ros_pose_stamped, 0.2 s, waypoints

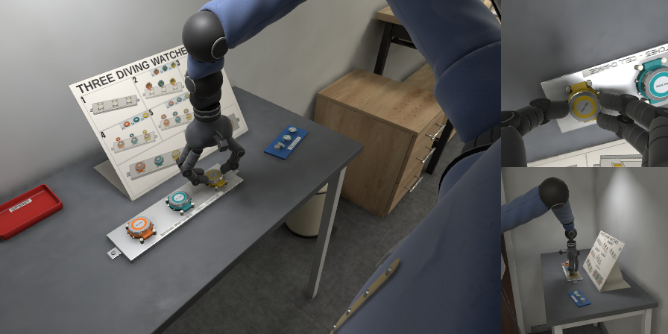R 628 -143 917, 0 0 -100, 36 93 0, 37, tips 0 -31 159, 15 28 160, -15 28 160. Base. Camera 109 281 1511, 51 -56 -65, -74 -68 0
pose: {position: {x: 0.6279, y: -0.1428, z: 0.9168}, orientation: {x: -0.184, y: -0.983, z: 0.001, w: 0.001}}
gripper: {position: 0.0370}
thumb: {thumb_x: 0.0000, thumb_y: -0.0315, thumb_z: 0.1590}
index: {index_x: 0.0152, index_y: 0.0280, index_z: 0.1601}
middle: {middle_x: -0.0152, middle_y: 0.0280, middle_z: 0.1602}
base: {forward: 0.0000, left: 0.0000, turn_left: 0.000}

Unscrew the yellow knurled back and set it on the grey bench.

pose: {position: {x: 0.6282, y: -0.1425, z: 0.9171}, orientation: {x: 0.024, y: -1.000, z: 0.000, w: 0.002}}
gripper: {position: 0.0223}
thumb: {thumb_x: 0.0000, thumb_y: -0.0208, thumb_z: 0.1547}
index: {index_x: 0.0152, index_y: 0.0208, index_z: 0.1571}
middle: {middle_x: -0.0152, middle_y: 0.0207, middle_z: 0.1571}
base: {forward: 0.0001, left: -0.0001, turn_left: 0.000}
